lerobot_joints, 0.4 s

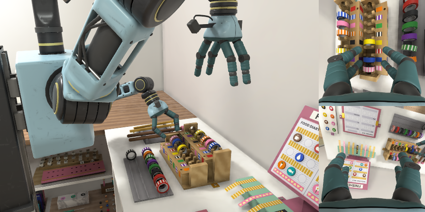R joints -11 133 36 104 -44 95 125, 393 -267 416, 0 0 -100, 0 100 0, 112, tips 19 -66 131, 19 66 131, -19 66 131, -19 -66 131. L joints 27 43 -36 119 65 -74 31, 452 84 125, 23 -55 -80, -91 18 -38, 45, tips 19 31 131, 19 -30 131, -19 -31 131, -19 31 131. Torso joints 710. Base. Camera -15 -735 532, 44 85 -30, 88 -47 -3
{"right_j1.pos": -11.4, "right_j2.pos": 133.3, "right_j3.pos": 36.3, "right_j4.pos": 104.1, "right_j5.pos": -43.9, "right_j6.pos": 95.1, "right_j7.pos": 125.1, "right_grip.pos": 100, "right_thumb_x.pos": 18.6, "right_thumb_y.pos": -65.8, "right_thumb_z.pos": 131.2, "right_index_x.pos": 18.6, "right_index_y.pos": 65.7, "right_index_z.pos": 131.2, "right_middle_x.pos": -18.6, "right_middle_y.pos": 65.7, "right_middle_z.pos": 131.2, "right_ring_x.pos": -18.6, "right_ring_y.pos": -65.7, "right_ring_z.pos": 131.2, "left_j1.pos": 27.0, "left_j2.pos": 42.6, "left_j3.pos": -35.8, "left_j4.pos": 118.7, "left_j5.pos": 65.1, "left_j6.pos": -74.3, "left_j7.pos": 31.0, "left_grip.pos": 40, "left_thumb_x.pos": 18.6, "left_thumb_y.pos": 30.9, "left_thumb_z.pos": 131.1, "left_index_x.pos": 18.6, "left_index_y.pos": -30.2, "left_index_z.pos": 131.1, "left_middle_x.pos": -18.6, "left_middle_y.pos": -30.5, "left_middle_z.pos": 130.7, "left_ring_x.pos": -18.6, "left_ring_y.pos": 30.5, "left_ring_z.pos": 130.9, "t1.pos": 709.5, "forward.pos": 0.0, "left.pos": 0.0, "turn_left.pos": 0.0}

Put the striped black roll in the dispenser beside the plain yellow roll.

{"right_j1.pos": -11.4, "right_j2.pos": 133.4, "right_j3.pos": 36.3, "right_j4.pos": 104.1, "right_j5.pos": -43.9, "right_j6.pos": 95.1, "right_j7.pos": 125.1, "right_grip.pos": 100, "right_thumb_x.pos": 18.6, "right_thumb_y.pos": -65.8, "right_thumb_z.pos": 131.2, "right_index_x.pos": 18.6, "right_index_y.pos": 65.7, "right_index_z.pos": 131.2, "right_middle_x.pos": -18.6, "right_middle_y.pos": 65.7, "right_middle_z.pos": 131.2, "right_ring_x.pos": -18.6, "right_ring_y.pos": -65.7, "right_ring_z.pos": 131.2, "left_j1.pos": 13.1, "left_j2.pos": 57.8, "left_j3.pos": -28.6, "left_j4.pos": 133.1, "left_j5.pos": 75.3, "left_j6.pos": -75.5, "left_j7.pos": 36.5, "left_grip.pos": 42, "left_thumb_x.pos": 18.6, "left_thumb_y.pos": 32.2, "left_thumb_z.pos": 131.1, "left_index_x.pos": 18.6, "left_index_y.pos": -31.6, "left_index_z.pos": 131.1, "left_middle_x.pos": -18.6, "left_middle_y.pos": -32.0, "left_middle_z.pos": 130.7, "left_ring_x.pos": -18.6, "left_ring_y.pos": 31.9, "left_ring_z.pos": 130.9, "t1.pos": 709.5, "forward.pos": 0.0, "left.pos": 0.0, "turn_left.pos": 0.0}
